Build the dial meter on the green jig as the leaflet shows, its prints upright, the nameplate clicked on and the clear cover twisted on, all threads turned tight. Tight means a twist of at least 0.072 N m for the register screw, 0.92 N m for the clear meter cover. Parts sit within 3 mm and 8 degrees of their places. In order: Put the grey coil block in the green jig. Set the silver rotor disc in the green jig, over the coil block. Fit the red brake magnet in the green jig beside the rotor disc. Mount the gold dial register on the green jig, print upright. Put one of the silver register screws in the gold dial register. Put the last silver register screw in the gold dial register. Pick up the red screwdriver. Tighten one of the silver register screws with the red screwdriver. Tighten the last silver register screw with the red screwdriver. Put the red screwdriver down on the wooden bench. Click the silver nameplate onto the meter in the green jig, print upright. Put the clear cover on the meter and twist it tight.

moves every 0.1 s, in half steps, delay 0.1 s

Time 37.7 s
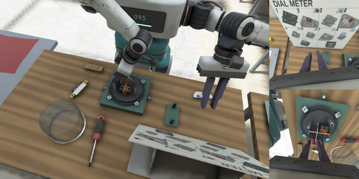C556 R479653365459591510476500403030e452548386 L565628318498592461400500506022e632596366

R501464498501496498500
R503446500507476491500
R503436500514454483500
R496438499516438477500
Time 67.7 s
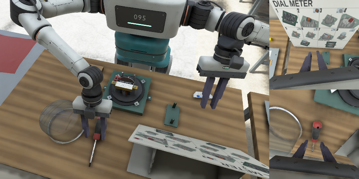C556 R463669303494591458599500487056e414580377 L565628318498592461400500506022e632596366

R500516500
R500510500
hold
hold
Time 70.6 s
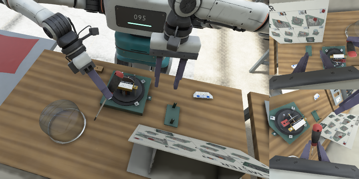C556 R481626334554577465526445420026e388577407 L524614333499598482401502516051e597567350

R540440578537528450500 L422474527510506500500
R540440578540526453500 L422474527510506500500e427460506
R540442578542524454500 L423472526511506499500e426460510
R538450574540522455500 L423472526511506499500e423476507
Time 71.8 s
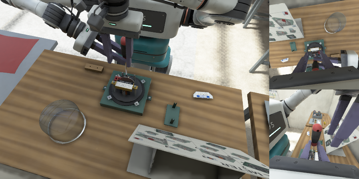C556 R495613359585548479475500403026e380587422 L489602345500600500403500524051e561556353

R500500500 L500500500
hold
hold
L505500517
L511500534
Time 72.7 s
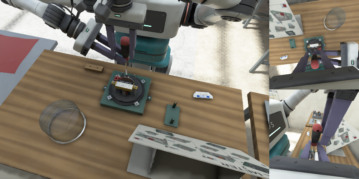C556 R495613359585548479475500403026e380587422 L493602356500600499403500525051e566554354

L505500517
L503500510
hold
hold
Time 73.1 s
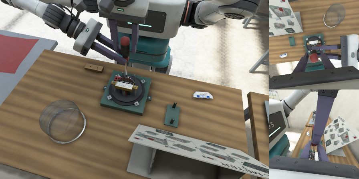C556 R495613359585548479475500403026e380587422 L494602359500600500403500525051e567553355

L500500500500500500460
L500500500500500500460
L500500500500500500460
hold
L500500500500500500460
L500500500500500500490
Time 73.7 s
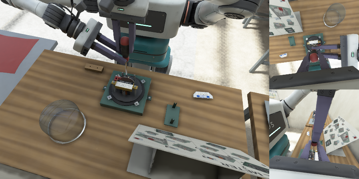C556 R495613359585548479475500403026e380587422 L494602359500600500403500525029e567553355

L500500500500500500490
L500500500500500500490
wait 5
R500500500500500500530
hold
hold
hold
hold
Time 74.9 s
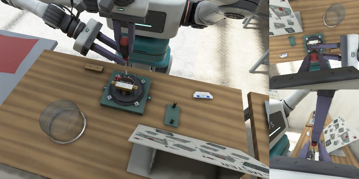C556 R495613359585548479475500403057e380587422 L494602359500600500403500525029e567553355

hold
R490500503
R474500507
R445504515502500501500
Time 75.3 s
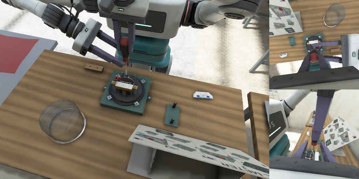C556 R492613360585548479475500403056e379588424 L494602359500600500403500525029e567553355

R414512521502500504500
R405520524501500508500 L505500494
R416524523501500511500 L515500484
R436522516503500510500 L528502471
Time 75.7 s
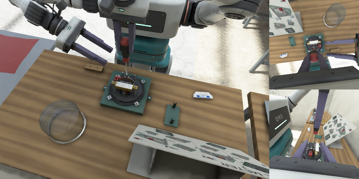C556 R473617365582552478475500403056e376596440 L495602358500600500403500525029e568554354

R458516510504498508500 L537502463
R475510506 L537502463
R488506503500500503500 L527504473
R493502502 L514504486
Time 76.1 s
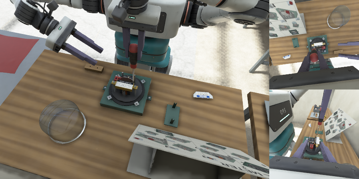C556 R467619366581555480475500403056e376598444 L502603351500600500403500525029e575556352

L507506495
hold
hold
L498500499
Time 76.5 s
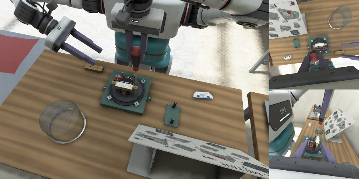C556 R467619366580556479475500403056e376598444 L503604350500600500403500525029e576557352

hold
L500500500
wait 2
L500500500501460498500
L500500500501422498500
L500500500500410500500e507472523
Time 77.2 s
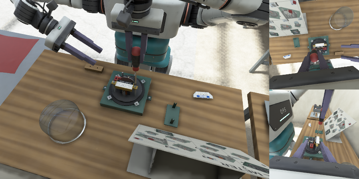C556 R467619366580556480475500403056e376598444 L503604350500600500400500505029e575555353

L501500498500408500500
L501500498500408500500
L500500500500408500500
L500500500500408500500
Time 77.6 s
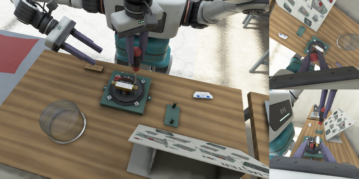C556 R467619366580556480475500403056e376598444 L503604350500600500420500440029e577549358

L500500500500414500500
L500500500500446500500
hold
hold
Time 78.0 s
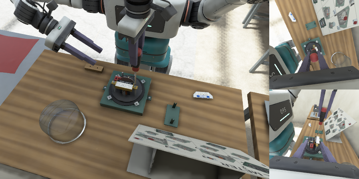C556 R467619366580556480475500403056e376598444 L503604350500600500459500409029e577546362

hold
L500502500
L502504501
L502506501
L502506501
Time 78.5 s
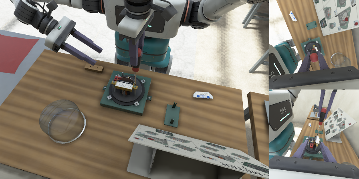C556 R467619366580556480475500403056e376598444 L503605350500600500458500409029e577547361

L500508500
L500510500
L500508500
L500500500
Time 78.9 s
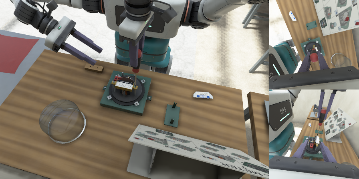C556 R467619367580556479475500403056e376598444 L503606350500600500458500409029e577547361

hold
hold
hold
hold
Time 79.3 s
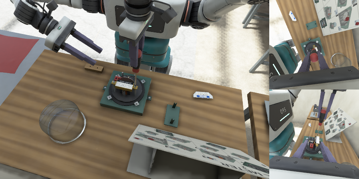C556 R467619366580556480475500403056e376598444 L503606350500600500458500409029e577547361

hold
L500504500500526500500
L500508500500554500500
L498508499501584498500
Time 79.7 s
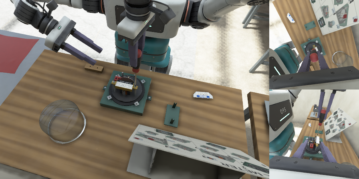C556 R467619367580556479475500403056e376598444 L503606350500600500442500419029e577548360

L498508499501608498500
L498508499500618500500
L501508498502620501500
L501508498502620501500
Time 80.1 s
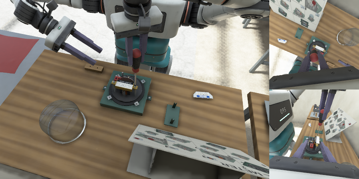C556 R467619367580556479475500403056e376598444 L503606350500600500401500489029e576555353

L500508500503620500500
L500508500501620498500e497518488
L501510498500622500500e501510493
L502510497500622500500e502508494
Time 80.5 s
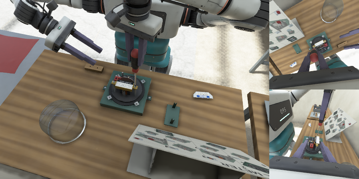C556 R467619367580556479475500403056e376598444 L503606350500600500430500571029e575560350

L504510495501620498500e501506496
L502510494501620498500e500504497
L502510497498620499500e502498501
L502510497498620499500e500498503
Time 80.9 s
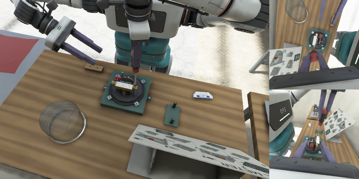C556 R467619367580556479475500403056e376598444 L503606350499600501512499599029e576560350

L502510497498620499500e500502500
L502510497498620499500e499498502
L501510498498620499500e498500499
L501510498498620499500e497502498
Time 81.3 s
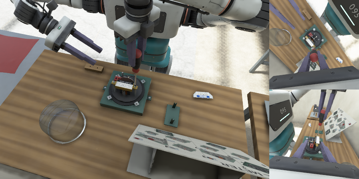C556 R467619367580556479475500403056e376598444 L503606350499600501585500553029e576560350

L500510500498622499500e499498502
L500510500498622499500e497504498
L498510499498612499500e498502499
L500510497500570500500
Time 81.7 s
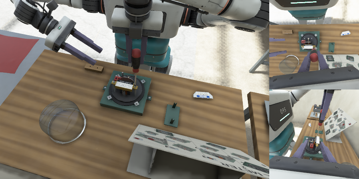C556 R467619367580556480475500403056e376598444 L503606350500600500595500469029e575559350

L500510497500526500500
hold
hold
L500498497
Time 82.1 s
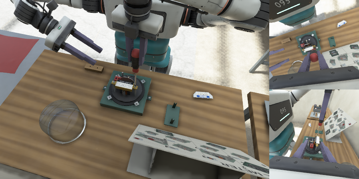C556 R467619367580556479475500403056e376598444 L503606350500600500591500458029e575560350

L500488497500492500500
L498486499500450500500e502478517
L499494502498406499500e506466525
L500500500498386499500
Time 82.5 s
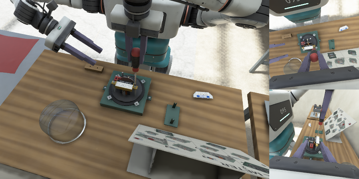C556 R467619366580556480475500403056e376598444 L503605350501600500600499494029e575556353

L500500497500382500500
L500500497500380500500e506468531
L500500500499380502500
L500500500499382502500e503466535
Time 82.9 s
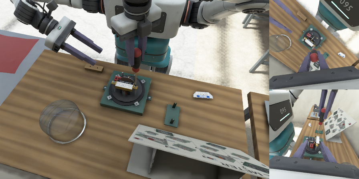C556 R467619366581556480475500403056e376598444 L503605350500600500567500574029e576549359

L501500498500382500500
L500500500500380500500
L500500500500380500500e495466539
L500500500500382500500
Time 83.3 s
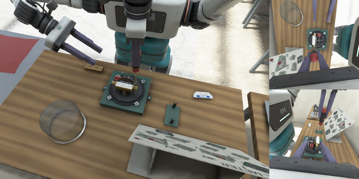C556 R467619366580556480475500403056e376598444 L503605349500600501484499599029e576542367

L502500501498382499500
L503500500498382499500
L501500498500382500500e491482531
L500500500500382500500e495492516
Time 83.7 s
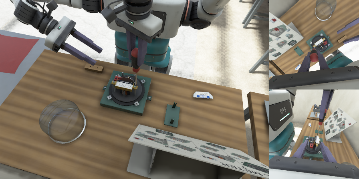C556 R467619366580556480475500403056e376598444 L503605349500600500413500550029e574537374

L502500501500380500500e499498502
L502500501500380500500e501502496
L502500501501382498500e500502497
L500500500501382498500e498500499
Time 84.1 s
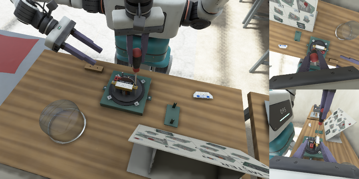C556 R467619366580556480475500403056e376598444 L503605350500600500407500463029e574537375

L499500502500384500500e499498502
L499502502498404499500e502506491
L500500500500432500500e503508487
L500500500500464500500
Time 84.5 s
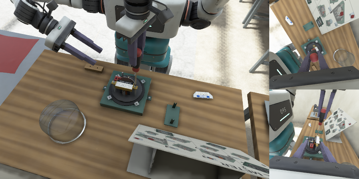C556 R467619366580556480475500403056e376598444 L503605350500600500453500412029e574537374

L500500500500488500500
hold
hold
L502508501
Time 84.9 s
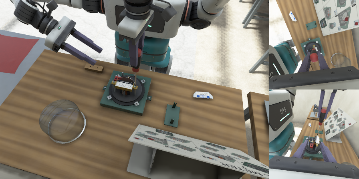C556 R467619366580556480475500403056e376598444 L503605350500600500458500409029e574537374

L502514501500504500500
L500510500500524500500
L498508499501552498500
L500508497503584500500
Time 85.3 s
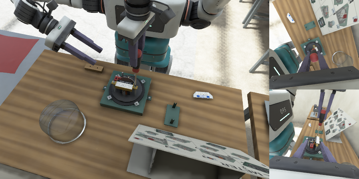C556 R467619367580556479475500403056e376598444 L503606350500600500442500419029e575539371

L500508497502608501500
L500510500502618501500
L500510500500620500500
L500510500500620500500e504534463
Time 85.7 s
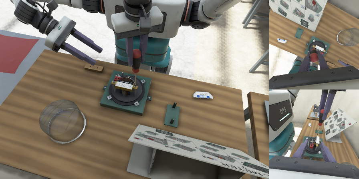C556 R467619367580556479475500403056e376598444 L503606350500600499401500489029e577546362

L501510498503620500500e502534466
L501510498503622500500e500536464
L501510498501622498500e499538466
L502510497500620500500e498538468
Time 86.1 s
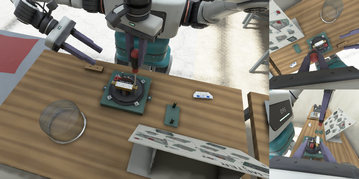C556 R467619367580556479475500403056e376598444 L503606350500600500429500571029e577552356

L502510497501620498500e496538469
L504510495501622498500e495536471
L504510495500622500500e495530478
L504510495498620499500e497516488
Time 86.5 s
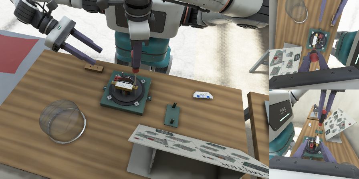C556 R467619367580556479475500403056e376598444 L503606350499600501512499599029e576559350

L502510497498620499500e498506496
L503510500498620499500e498502499
L503510500498620499500e499500502
L501510498498622499500e498502499
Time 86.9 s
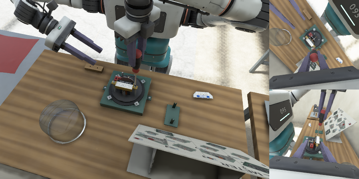C556 R467619367580556479475500403056e376598444 L503606350499600501584500554029e576560350

L500510500498622499500e495504496
L500510500498622499500e497500500
L498508499498612499500e495504496
L498498499500570500500e496500499
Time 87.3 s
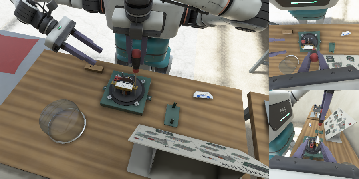C556 R467619367580556479475500403056e376598444 L503606350500600500595500469029e575560350

L500488497500518500500e498484512
L498486499500456500500e506466525
L499492502498408499500e508462529
L500498500498386499500e506466528
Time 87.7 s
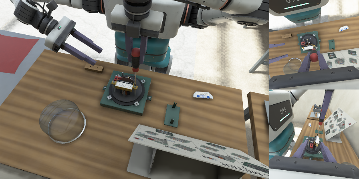C556 R467619366580556480475500403056e376598444 L503605350500600500600500494029e576554354

L500502497500382500500
L500500497500380500500e504468531
L500500500500380500500
L500500500500382500500e501466537
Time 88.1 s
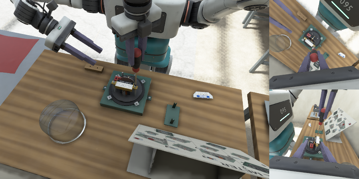C556 R467619366580556480475500403056e376598444 L503605350500600501567499574029e576548360

L501500498500382500500
L501500498498380499500
L500500500498382499500
L500500500500382500500
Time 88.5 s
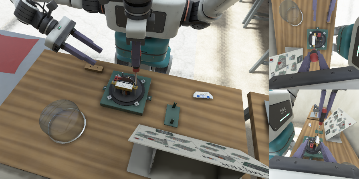C556 R467619366580556480475500403056e376598444 L503605349500600500484500599029e576541368

L502500501500382500500
L502500501498380499500
L502500501498380499500e493484525
L500500500500382500500e499496507
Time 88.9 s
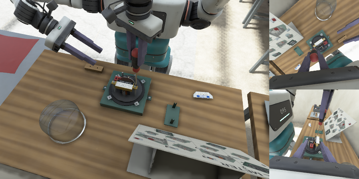C556 R467619367580556480475500403056e376598444 L503605350500600500413500549029e574537375

L501500498500382500500e500500500
L500500500500380500500e499498502
L500500503500380500500e499498502
L500500503501382498500e500502497
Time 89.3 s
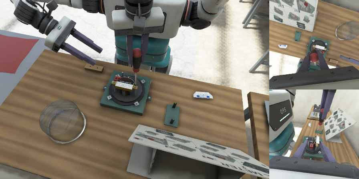C556 R467619366580556480475500403056e376598444 L503605350500600500407500463029e574536375

L500500500501386498500e500502497
L500500500500406500500e501502496
L500500500500432500500
L500500500500462500500
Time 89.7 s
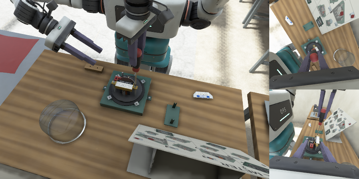C556 R467619366580556480475500403056e376598444 L503605350500600500453500412029e574536375

hold
hold
hold
L500508500
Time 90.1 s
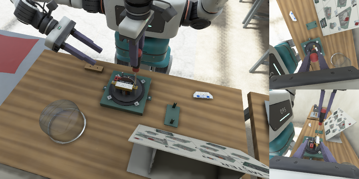C556 R467619366580556480475500403056e376598444 L503605350500600500458500409029e574536376

L500516500500504500500
L500512500500526500500
L498510499500552500500
L498510499500584500500
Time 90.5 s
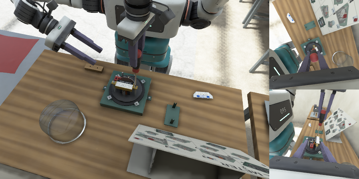C556 R467619367580556479475500403056e376598444 L503606350500600500442500419029e574537373

L500510497500608500500
L500510497502618501500
L500510497502620501500
L500510500500620500500
